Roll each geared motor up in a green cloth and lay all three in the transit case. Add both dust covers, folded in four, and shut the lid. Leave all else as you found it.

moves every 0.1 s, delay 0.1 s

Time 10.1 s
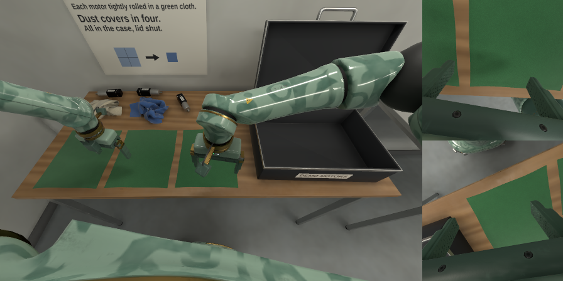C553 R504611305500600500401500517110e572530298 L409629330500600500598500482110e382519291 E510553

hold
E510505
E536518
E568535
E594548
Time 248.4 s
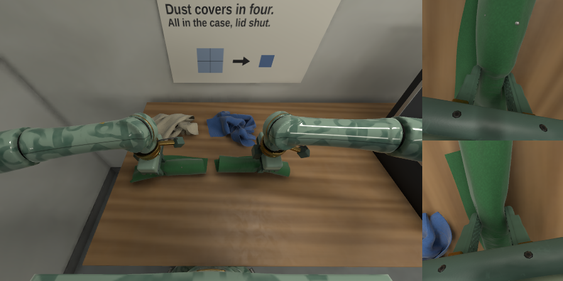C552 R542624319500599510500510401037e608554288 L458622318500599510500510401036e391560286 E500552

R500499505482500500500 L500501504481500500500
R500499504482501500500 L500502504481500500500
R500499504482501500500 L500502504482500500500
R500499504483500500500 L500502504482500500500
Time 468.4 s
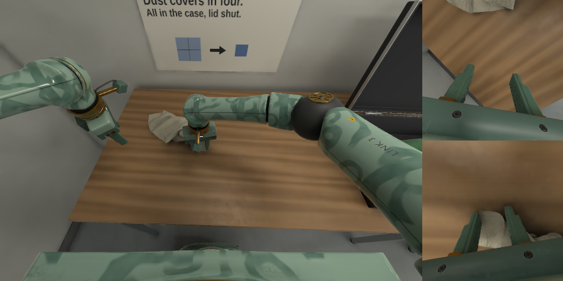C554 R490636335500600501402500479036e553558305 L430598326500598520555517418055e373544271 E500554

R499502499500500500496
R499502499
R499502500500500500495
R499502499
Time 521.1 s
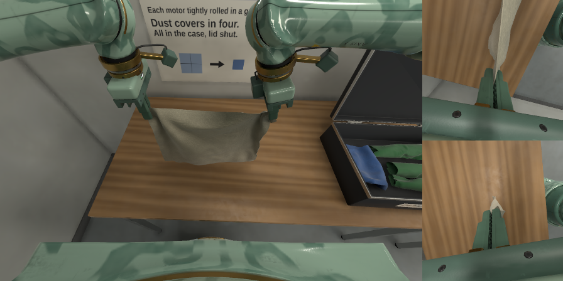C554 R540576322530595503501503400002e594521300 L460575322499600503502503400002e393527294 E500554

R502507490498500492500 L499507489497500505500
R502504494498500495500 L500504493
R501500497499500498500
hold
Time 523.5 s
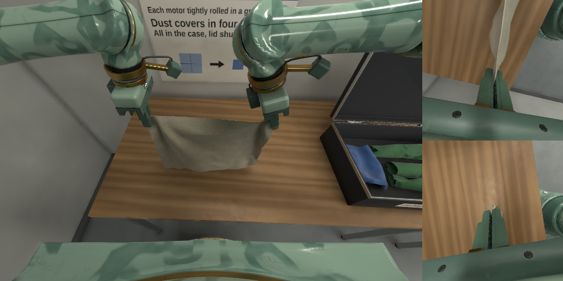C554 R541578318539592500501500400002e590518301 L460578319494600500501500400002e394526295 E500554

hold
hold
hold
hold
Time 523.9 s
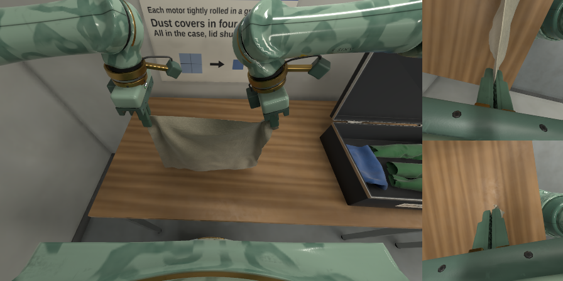C554 R541578318539592500501500400002e590518301 L460578319494600500501500400002e394526295 E500554

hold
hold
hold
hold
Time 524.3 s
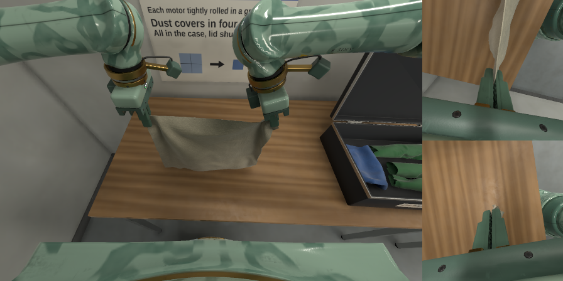C554 R541578318539592500501500400002e590518301 L460578319494600500501500400002e394526295 E500554

R500504501499500500500 L500504501499500500500
R500509503498500500500 L500508503498500499500
R500511504498499500500e499513504 L500510504498500499500e501505501
R500510505498499500500e499513503 L500510504498500499500e502508502
R500507508498500500500e497510503 L500507508498501500500e503508503
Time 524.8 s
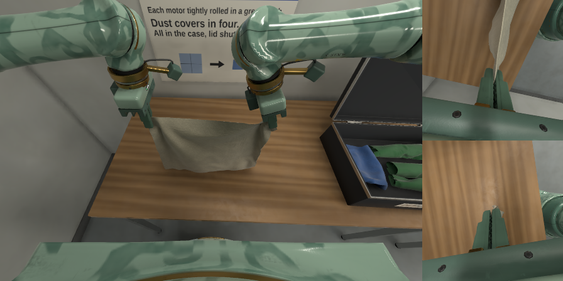C554 R541582319539592498501498400002e590522302 L460581320495600498501498400002e395528295 E500554

R500505513498500500500 L500505513497500500500e506508505
R499504516497500500500 L500504517497500500500e506506505
R500505517497500500500 L500505517497500500500
R500504517497500500500 L499504516497500500500
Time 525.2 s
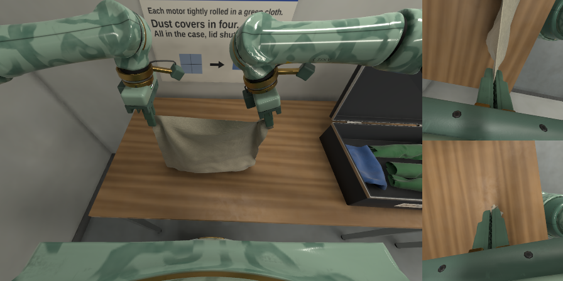C554 R541585325539592494501494400002e588526304 L460584326495600494501494400002e397531298 E500554

R500504516497500500500 L500504515497500500500
R500505515498500500500 L500505515498500500500
R500506516498499500500 L500506516498500500500
R500506516 L499507516
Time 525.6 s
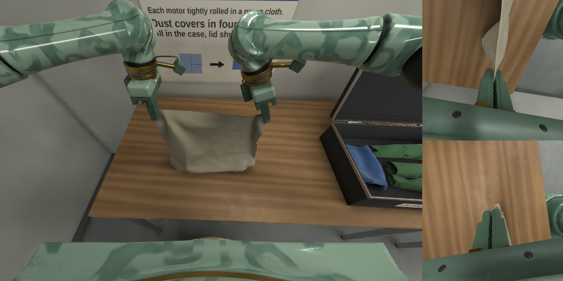C554 R541587332539592490501489401002e584529306 L460586333495599489501489401002e401533300 E500554

R500506516498500500500 L499507516499500500500
R499506516498500500500 L500506516498500500500
R500507516 L500507516498500500500
R500509515500500500500 L500509515
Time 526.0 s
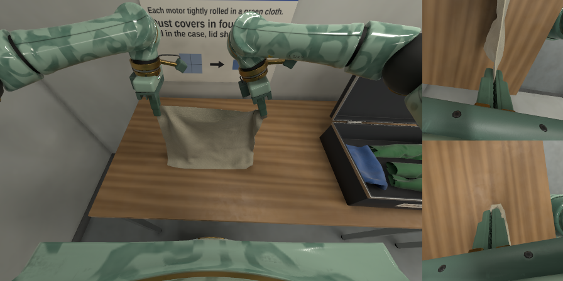C554 R541590339539591487501485401002e580532307 L459589340495599486501486401002e405535302 E500554

R500511514500500500500 L500511514
R500512513 L500512513
R500512513 L499513513
R500513514 L499512514
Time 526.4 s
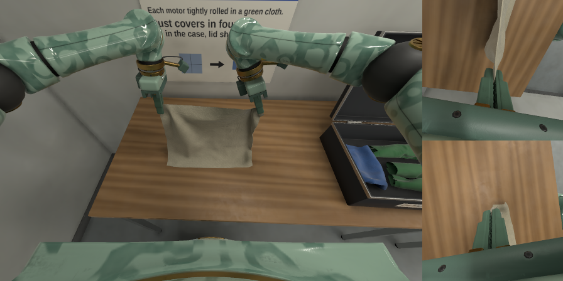C554 R541594345539591486501485401002e576537308 L459593346495599485501485401002e410539304 E500554

R500512513 L500511513
R500507508 L500507508
hold
hold
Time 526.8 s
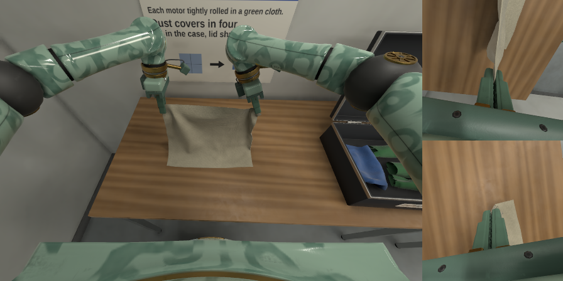C554 R541599351539591486501485401002e572542308 L459598351495599485501485401002e414542305 E500554

hold
hold
hold
R500499500
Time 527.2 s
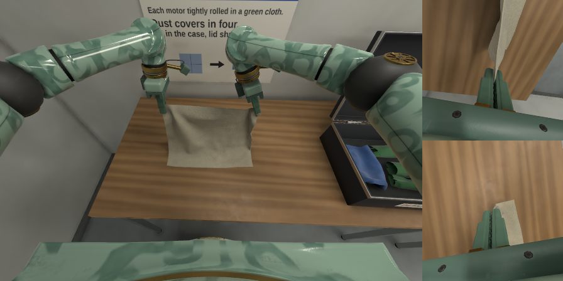C554 R541599351539591487501485401002e572542309 L459598352495599485501485401002e414542306 E500554

hold
R499499500
hold
hold
hold
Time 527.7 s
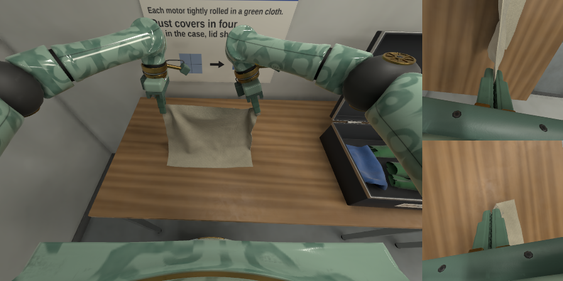C554 R541599351539591487501485401002e572542309 L459598352495599485501485401002e414542306 E500554

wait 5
R500510508e492513499 L500510509
R500521517501500500500 L499521518501500500500
R499527521502500500500 L498526523502500500500
R499526521503500500500 L498526523503500500500
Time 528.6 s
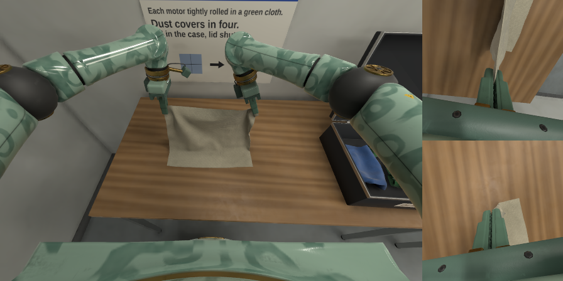C554 R541605356539591487501485401002e568547309 L459604357495599485501485401002e417545307 E500554

R499523517505499500500 L498525519505500501500
R498521513507499500500 L498524516507500501500
R498520512507500500500 L498524515507500500500
R498519512507500500500 L498524513507500500500
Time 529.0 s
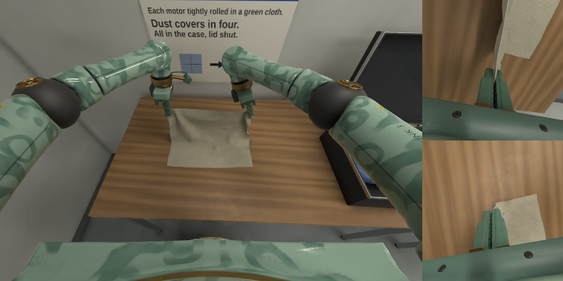C554 R540615363539592493501492400002e560553308 L458615365495600492501492400002e424551307 E500554

R498516506508499500500 L498520507509500500500
R498513498510499500500 L498515500510500500500
R498512493511500500500 L498513497511500500500
R498512491510500501500 L499512495510500500500
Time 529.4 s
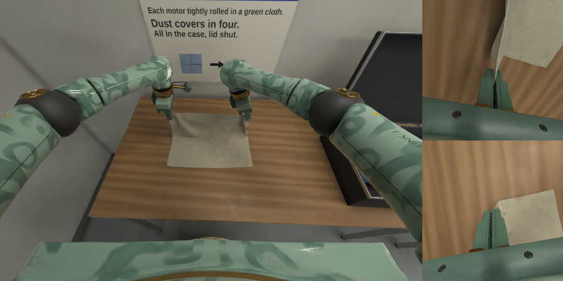C554 R539622364539592505501505400002e562557307 L457623367495600504501504400002e422556306 E500554

R499511488510500501500 L499511491510500500500
R499511483510500500500 L499511486510500500500
R499510479510500500500 L499510483511500500500
R499510479510500500500 L499509482510501500500
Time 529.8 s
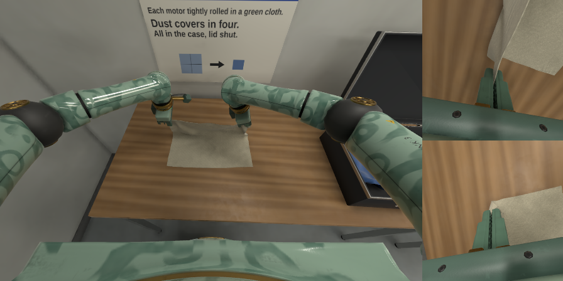C554 R539627358539590519501520402002e572561305 L457628363495598520501520402002e412559301 E500554

R499510480510500500500 L499509482510501500500
R499510480509500500500 L499509483510500500500
R499511480509500500500 L499510483510500500500
R500512480509501500500 L500511482509500500500
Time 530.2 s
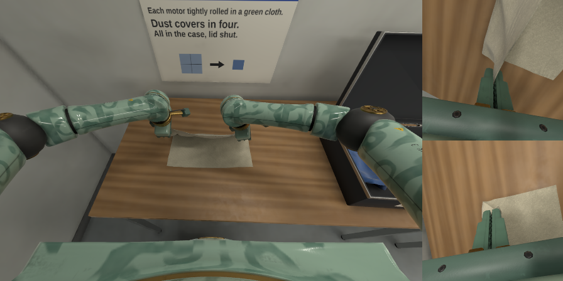C554 R538631350538587532501534406002e580564302 L456632356495594534501535406002e403563296 E500554

R500512480509501500500 L500510483509500500500
R500513480509500500500 L500511483509500500500
R500512481509499500500 L500511483509500500500
R500512481508500500500 L500510484509500500500
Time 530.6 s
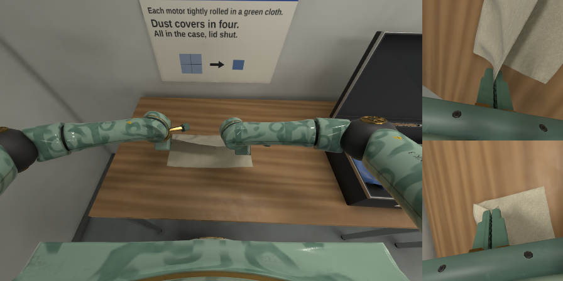C554 R538636341538582543501547412002e583569299 L456637348495588547501547412002e398567291 E500554

R500511483507500500500 L500509486507500500500
R500512485507500500500 L500509487506500501500
R500511487506500500500 L500509488506500501500
R500511487506500500500 L500509489506500500500
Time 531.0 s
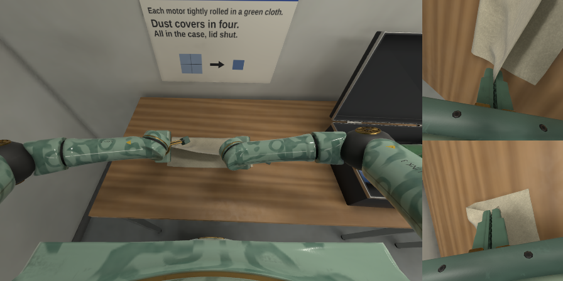C554 R538642334538577552501556417002e584574296 L456641343494583556501556417002e396572287 E500554

R499510487506500500500 L501509489506501500500
R499509488506500499500e497508496 L501508489506501500500
R500506492 L500505493504500500500
R500502497501500500500
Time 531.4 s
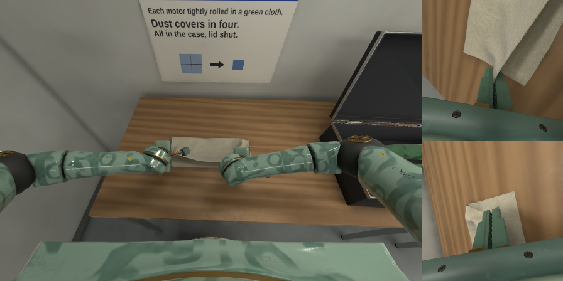C554 R538646329538572558501562422002e584578294 L456645338495578562501562422002e395576283 E500554

hold
hold
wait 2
R501502498502500500500 L500502497501500500500
R502505496503500500500 L500506494503500500500
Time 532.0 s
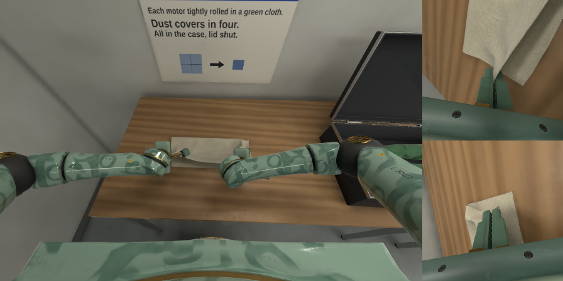C554 R538646329538572558501563422002e584578294 L456645338494578563501563422002e395577283 E500554

R502507494503500500500 L499507493503500500500e500504497
R502507494503500500500 L499507494503500500500e500503498
R502506496503500500500 L499506496
R501505498 L500506498502500500500
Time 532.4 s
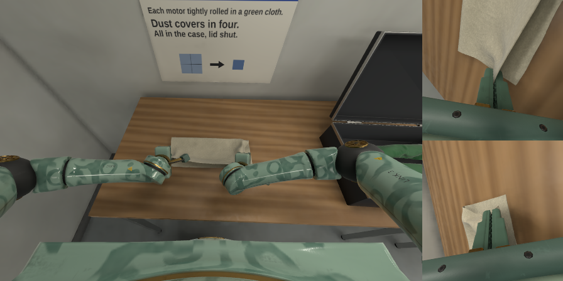C554 R538649327538569561501566425002e584580292 L456648336494575566501566425002e395578281 E500554

R500505499501500500500 L500506499502500500500
R500505499501500500500 L500506499
R500505499502500500500 L499505499501500500500
R501504499 L499504499502500500500
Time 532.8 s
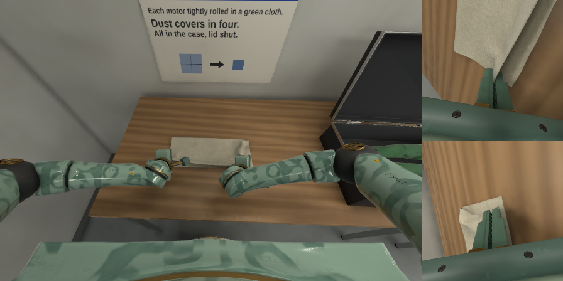C554 R539651327538568563501567426002e583582291 L456651336494574567501567426002e396580280 E500554

R501502500501500500500 L500503499
hold
R500500500
hold
hold
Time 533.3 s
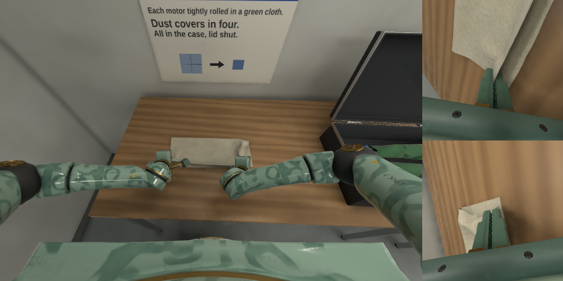C554 R539652327538567563501568427002e583583291 L456652335494573568501568427002e396581280 E500554

R500498500500500500510 L499498501500500500510
R501496501500500500518 L498496501500500500518
R502495501 L498495501
R503496500 L498495501
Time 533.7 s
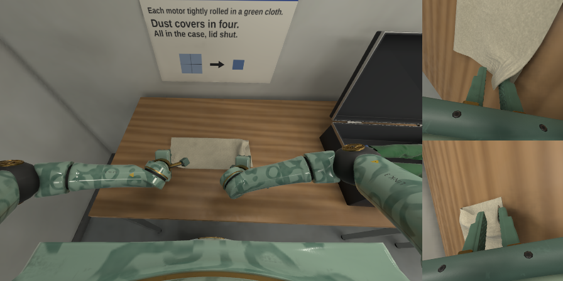C554 R539651327538567563501568427020e583582291 L455651336494573568501568427020e396580280 E500554

R506495498 L496495499499500501500
R510495496499500500503 L492495496498500501503
R512495495498500500500 L490495495
R512495494 L490495495499500500500
